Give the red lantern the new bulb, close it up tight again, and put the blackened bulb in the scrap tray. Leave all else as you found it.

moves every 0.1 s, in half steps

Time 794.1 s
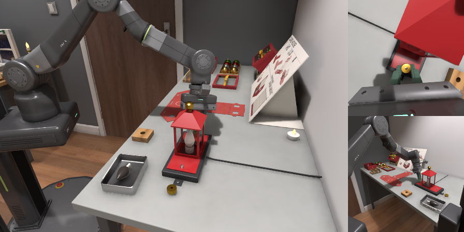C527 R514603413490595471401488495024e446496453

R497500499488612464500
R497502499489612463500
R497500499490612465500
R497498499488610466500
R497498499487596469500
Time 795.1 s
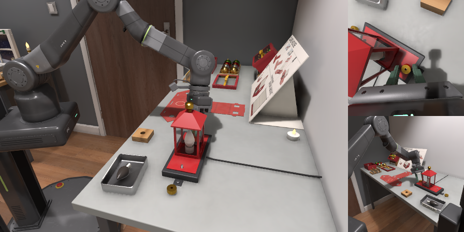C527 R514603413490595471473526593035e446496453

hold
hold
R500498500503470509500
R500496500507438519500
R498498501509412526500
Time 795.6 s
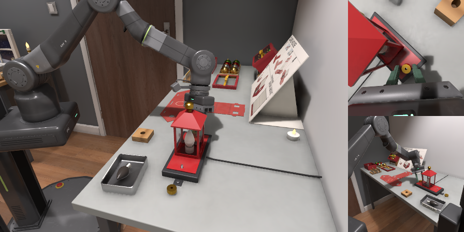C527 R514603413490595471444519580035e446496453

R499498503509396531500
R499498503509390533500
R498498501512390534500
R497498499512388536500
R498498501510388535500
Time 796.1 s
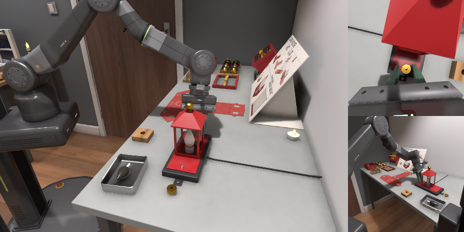C527 R514603413490595471401487491035e446496453

R499498503510388535500
R498498501512388534500
R498498501512388534500
R498498501510388535500
R498498501510388535500
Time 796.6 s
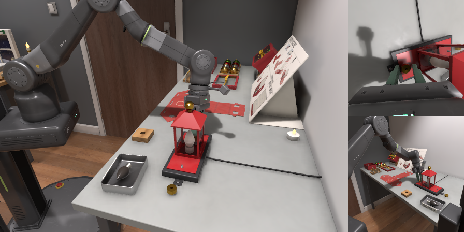C527 R514603413491595470467469411035e446496453

R498498501510390535500
R498498501512390534500
R499498503512388534500
R498498501510388535500
R498498501510388535500
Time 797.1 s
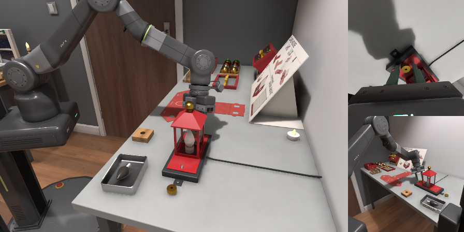C527 R514603413490595471569485429035e446496453

R498498501510388535500
R498498501512388534500
R498498501512388534500
R498498501510388535500
R498498501510388535500
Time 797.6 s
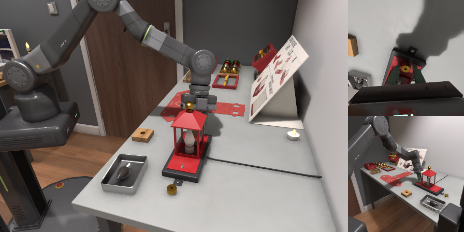C527 R514603413490595470595518526035e446496453

R496498501512388534500
R498498501512388534500
R498498501509392533500
R498500501508406529500
R498498501508426523485
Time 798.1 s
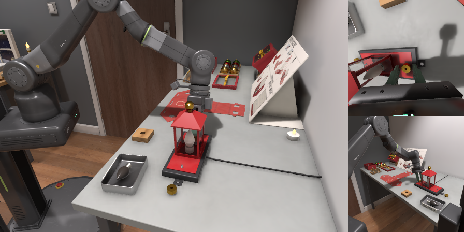C527 R514603413490595470525531592035e446496453

R498498501505458513500
R498498501501486504500
hold
hold
R497498499500500500500
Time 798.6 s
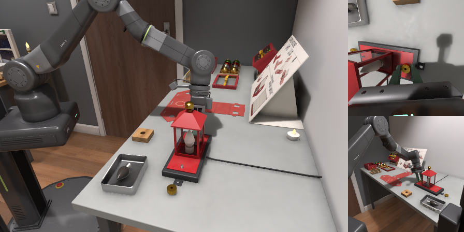C527 R514603413490595471513530594026e446496453

R498498501499504498500
R497498499497530491493
R497498499493560481504
R497498499491586474500
R497498499487604469500
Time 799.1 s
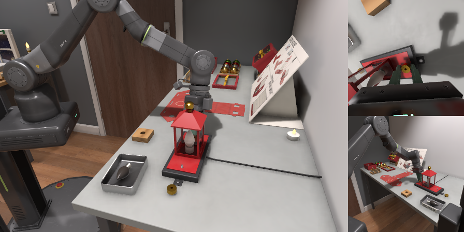C527 R514603413491595471561528574025e446496453

R497498499486610467500
R498498501488612466500
R498498501490612465500
R498498501490612465500
R498498501488612466504
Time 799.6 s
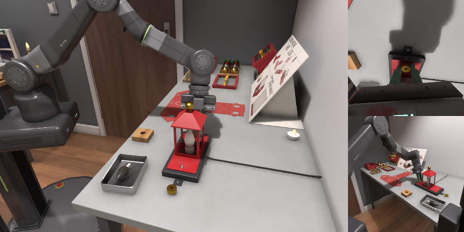C527 R514603413491595471598503479024e446496453

R498500501488612466500
R498500501488612466500
R500500500488612464500
R500500500487612462500
R500500500487612462500
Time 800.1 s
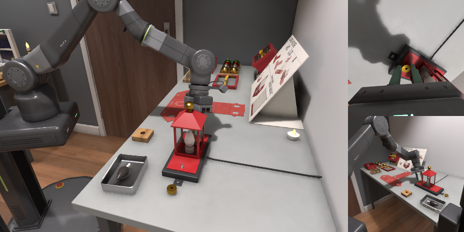C527 R514603413490595471527475407025e446496453

R500500500488612464500
R499502498488612464500
R501502497486612465500
R499502498486612467500
R499502498488610464500
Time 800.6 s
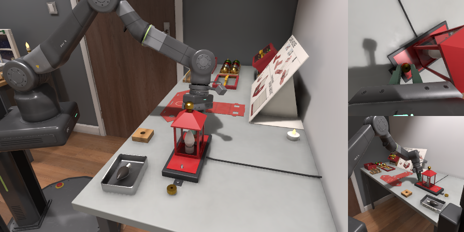C527 R514603413490595471434472431025e446496453

R499502496488610464500
R499502496488612464500
R499502496490612465500
R499502498490612465500
R499502498488612464500
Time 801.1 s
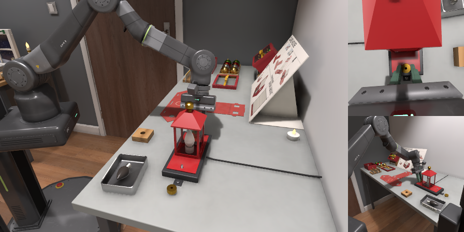C527 R514603413490595471407501538024e446496453

R499500498486612465500
R499498498488608464500
R497500499489594468500
R497500499492576475510
R499500498493544486500
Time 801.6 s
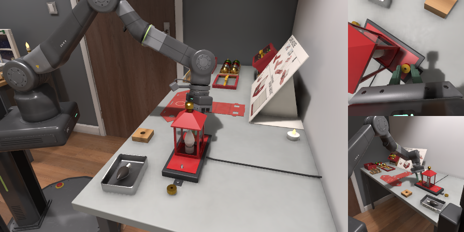C527 R514603413490595472471524592025e446496453

hold
hold
hold
R496498501
hold
